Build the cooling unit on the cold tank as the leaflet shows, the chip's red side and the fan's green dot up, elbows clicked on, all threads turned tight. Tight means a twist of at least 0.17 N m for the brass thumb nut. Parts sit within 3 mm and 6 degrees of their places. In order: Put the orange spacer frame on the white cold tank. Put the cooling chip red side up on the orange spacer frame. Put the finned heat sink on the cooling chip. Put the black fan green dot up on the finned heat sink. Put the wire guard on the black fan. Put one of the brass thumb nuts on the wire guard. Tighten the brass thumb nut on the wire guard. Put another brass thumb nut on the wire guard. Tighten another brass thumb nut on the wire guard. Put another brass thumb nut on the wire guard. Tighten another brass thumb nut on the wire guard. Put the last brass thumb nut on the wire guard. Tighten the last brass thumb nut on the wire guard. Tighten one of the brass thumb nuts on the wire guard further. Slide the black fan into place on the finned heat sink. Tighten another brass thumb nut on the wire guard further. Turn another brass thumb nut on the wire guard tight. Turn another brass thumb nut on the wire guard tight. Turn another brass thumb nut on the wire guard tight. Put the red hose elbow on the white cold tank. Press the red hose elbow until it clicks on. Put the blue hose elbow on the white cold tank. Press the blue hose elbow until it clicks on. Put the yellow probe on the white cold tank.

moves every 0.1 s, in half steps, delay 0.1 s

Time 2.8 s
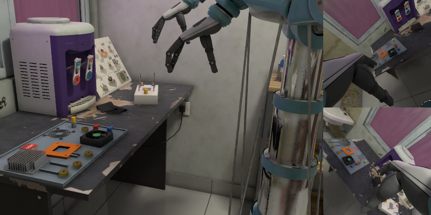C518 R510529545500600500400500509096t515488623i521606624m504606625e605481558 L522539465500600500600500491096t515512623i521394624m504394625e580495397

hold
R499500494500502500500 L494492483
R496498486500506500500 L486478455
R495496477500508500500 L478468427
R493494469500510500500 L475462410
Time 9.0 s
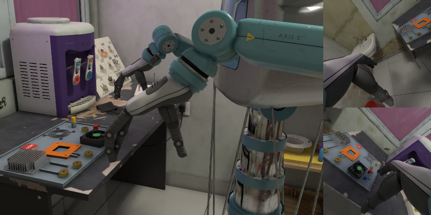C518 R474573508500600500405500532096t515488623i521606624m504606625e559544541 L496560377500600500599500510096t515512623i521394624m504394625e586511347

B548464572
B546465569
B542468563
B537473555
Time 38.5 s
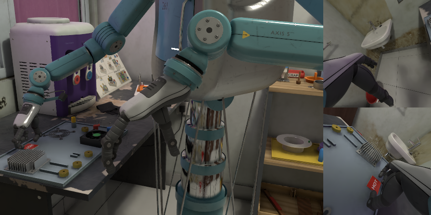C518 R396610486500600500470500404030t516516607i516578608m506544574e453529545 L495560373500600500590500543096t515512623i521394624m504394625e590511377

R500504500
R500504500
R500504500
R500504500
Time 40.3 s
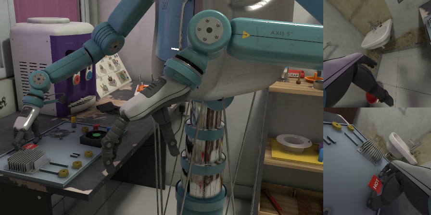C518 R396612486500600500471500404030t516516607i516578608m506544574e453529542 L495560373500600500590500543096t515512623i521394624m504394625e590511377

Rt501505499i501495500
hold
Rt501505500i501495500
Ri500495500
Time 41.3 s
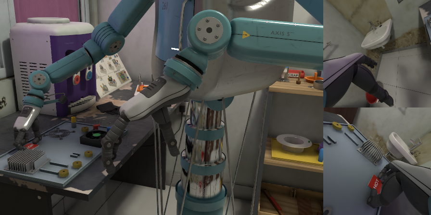C518 R396612486500600500471500404022t517520606i517571607m506544573e453529542 L495560373500600500590500543096t515512623i521394624m504394625e590511377

R502504499t500504499i500495499m500500497
Rm500500497
Rm500500497
hold
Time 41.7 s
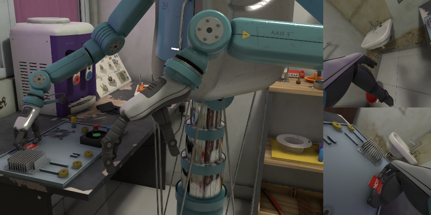C518 R396612486500600500471500404021t517521607i517571608m506544568e453529542 L495560373500600500590500543096t515512623i521394624m504394625e590511377

Rm500500497
hold
R500502500m500500497
R500496500
R500486500
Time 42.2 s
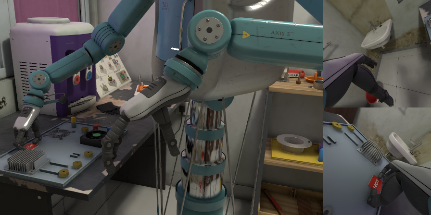C518 R396612486500600500471500404021t517521607i517571608m506544565e453529542 L495560373500600500590500543096t515512623i521394624m504394625e590511377

R501472502500504500500m500501498
R504462507500512500500
R509450523500522500500
R514440538500532500500
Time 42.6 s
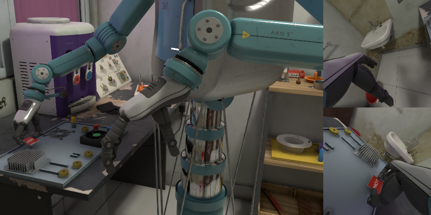C518 R397605487500600500465500406022t517521607i517571608m506545562e454529548 L495560373500600500590500543096t515512623i521394624m504394625e590511377

R522440559500540500500
R533444576500546500500
R539448586499550498500
R540454591497550499500
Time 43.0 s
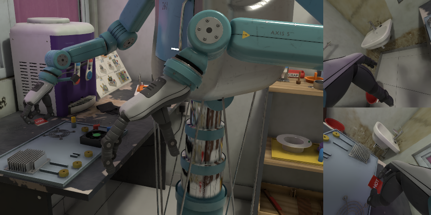C518 R402593501500600501439501421022t517521607i517571608m506545562e462528568 L495560373500600500590500543096t515512623i521394624m504394625e590511377

R542464594498550501500e581490570
R544470595500550500500
R547474595502552499500
R547476595502552499500
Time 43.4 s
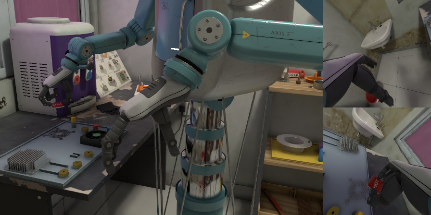C518 R411585522499600500414500449022t517521607i517571608m506545562e479525585 L495560373500600500590500543096t515512623i521394624m504394625e590511377

R548480597499550498500
R551482598499550498500
R553484597502550499500
R553486597502550499500
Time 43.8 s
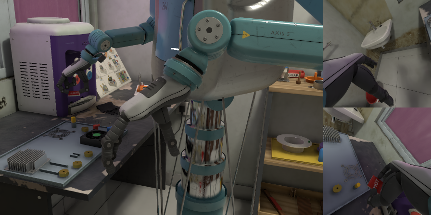C518 R421580542500600500401500483022t517521607i517571608m506545562e498521593 L495560373500600500590500543096t515512623i521394624m504394625e590511377

R554488598500552500500
R555490597502552499500
R557492596502550499500
R556494595502550499500
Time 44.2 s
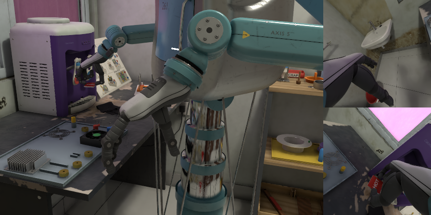C518 R433577563500600500402500520022t517521607i517571608m506545562e519518592 L495560373500600500590500543096t515512623i521394624m504394625e590511377

R558494594500550500500
R558494594500550500500
R560496593500550500500
R560496593502550499500e545488474
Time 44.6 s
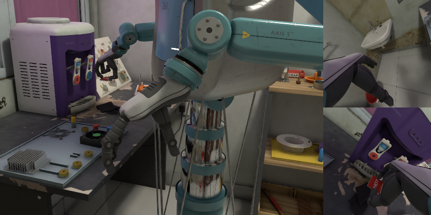C518 R445575583499600500416500554022t517521607i517571608m506545562e535515586 L495560373500600500590500543096t515512623i521394624m504394625e590511377

R560496593502550499500
R561498591500550500500
R563500590500550500500
R563500590502548499500
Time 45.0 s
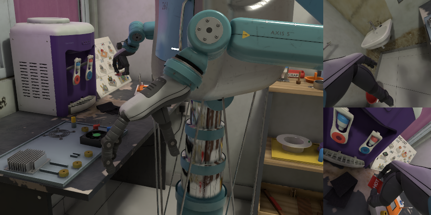C518 R458575603499600500442500581022t517521607i517571608m506545562e544513580 L495560373500600500590500543096t515512623i521394624m504394625e590511377

R562504589502548499500e511498491
R563504586500548500500
R559506581500546500500
R554508572502542499500
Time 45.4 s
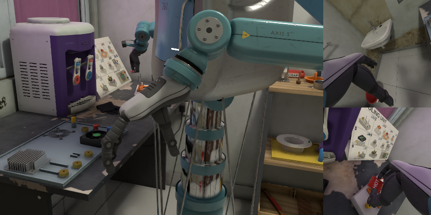C518 R471575622499600499474500597022t517521607i517571608m506545562e547513578 L495560373500600500590500543096t515512623i521394624m504394625e590511377

R547510560502536499500
R540512550500528500500
R533516538500518500500
R522518529502508499500
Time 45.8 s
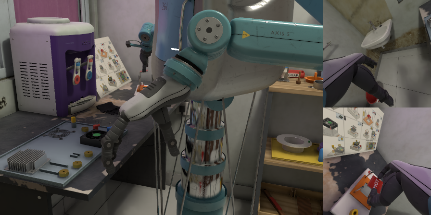C518 R481578635499600499498501600022t517521607i517571608m506545562e546515577 L495560373500600500590500543096t515512623i521394624m504394625e590511377

R511512514
R503504505
Rt499504499
hold
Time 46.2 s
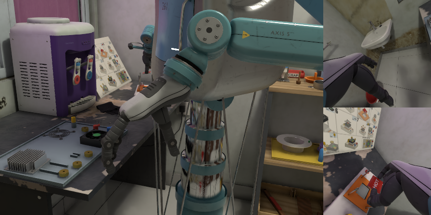C518 R483580638500600500500500600022t517521607i517571608m506545562e546515577 L495560373500600500590500543096t515512623i521394624m504394625e590511377

hold
R502516499501500502500e499502498
R503532498500500504500
R503546498500500507500
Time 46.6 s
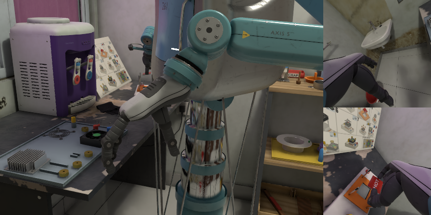C518 R484582638499600500500500600022t516521607i517571608m506545562e546515577 L495560373500600500590500543096t515512623i521394624m504394625e590511377

R502550499501500506500
R502546499
R500540500501498502500
R500532500
